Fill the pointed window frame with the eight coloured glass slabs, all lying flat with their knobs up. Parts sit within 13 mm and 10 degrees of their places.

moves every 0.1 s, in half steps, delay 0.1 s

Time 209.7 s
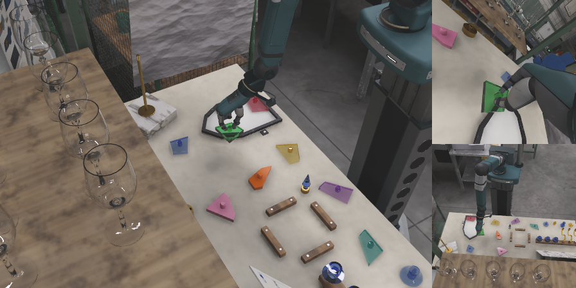C546 R510761522499600504403500477006t515530624i516558625m507545563e554622534

R586516603500524500500
R583522598500524498500
R570526583500522498500
R555530568500520498500
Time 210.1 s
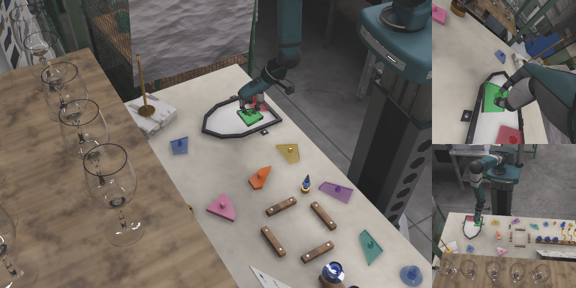C546 R528765542499600504400500494006t515530624i516558625m507545563e552625547

R537528547500514500500
R521520527
R509510514
R503502507500502500500
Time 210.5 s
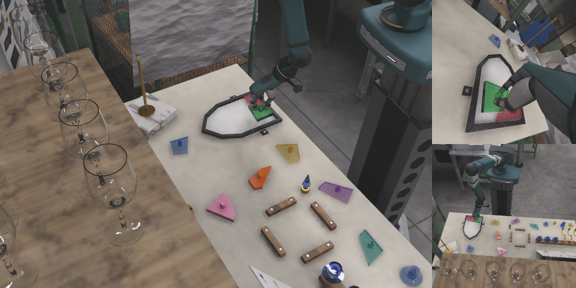C546 R534770550500600504400500502006t515530624i516558625m507545563e550630552

R501500504
hold
hold
hold
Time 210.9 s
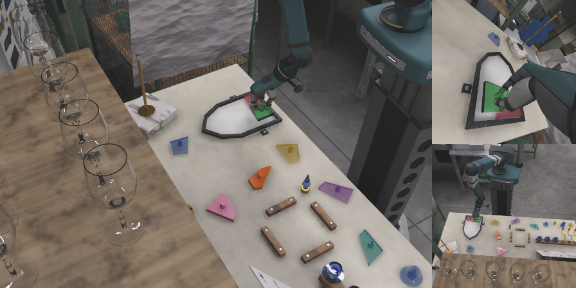C546 R534770550500600504400500503006t515530624i516558625m507545563e550630552

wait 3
R500504500
R500508498
R500510498
R500510500
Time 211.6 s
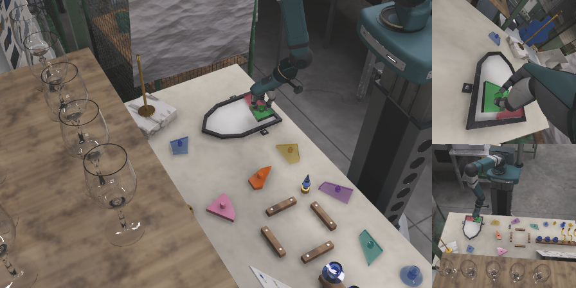C546 R534771550500600504400500503006t515530624i516558625m507545563e549632552

R502512500
R502514500i501490497
R500514500
R500514500
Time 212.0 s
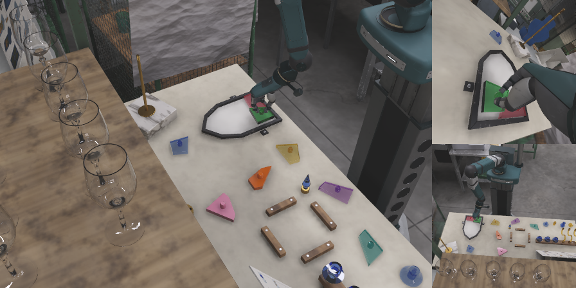C546 R535774550500600504400500503006t515531624i516558626m507545563e548635552

R500512500
R500510500
R500506500
R500502500
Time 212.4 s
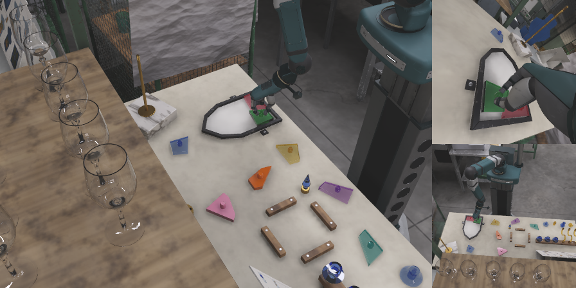C546 R535777550500600504400500503006t515531624i516558626m507545563e548637552

R502500500500502500500
R506500501
R508500502
R507500504
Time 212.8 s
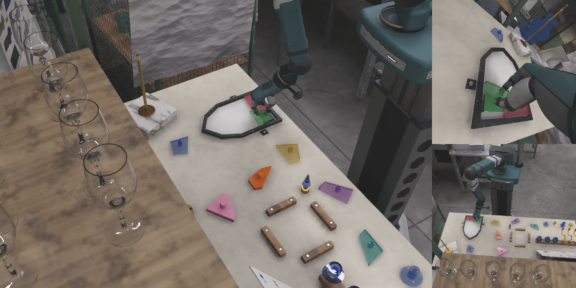C546 R535777550500600503400500503006t515531624i516558626m507545563e548638553

R507500504
R510498502500502500500
R510498502
R507500504
